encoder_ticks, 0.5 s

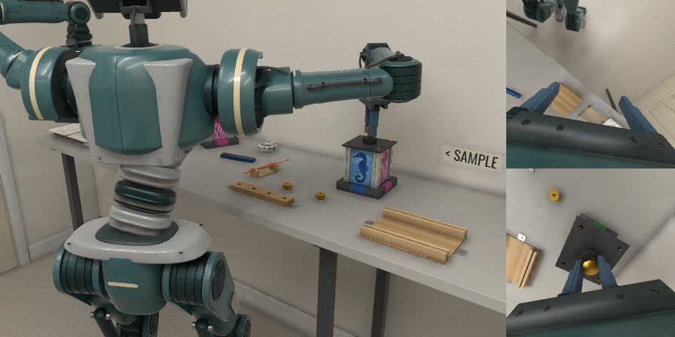R joints 116 81 -114 91 -86 92 -95, 413 -502 173, 0 0 -100, 97 26 0, 27. L joints -19 121 32 115 121 -86 38, 367 319 285, 0 0 -100, 0 100 0, 110. Torso joints 374. Base. Camera -944 -407 562, 92 16 -35, 17 -99 -1
3370,2968,749,3087,1071,3091,965,27,1837,3425,2410,3361,3421,1068,2480,110,374,0,0,2048

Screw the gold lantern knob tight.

3405,2964,708,3091,1071,3086,1647,18,1836,3425,2409,3361,3420,1069,2480,110,374,0,0,2048
